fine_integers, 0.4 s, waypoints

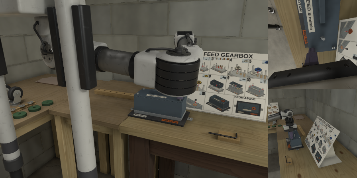R 554 -295 114, 1 0 -100, 99 11 1, 0. Base. Camera -237 -459 399, 86 41 -31, 42 -91 -1
55369,-29531,11388,20912,23378,138,0,0,0,0

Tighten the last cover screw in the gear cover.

55384,-29539,9588,25066,19107,55,46,6,2,0
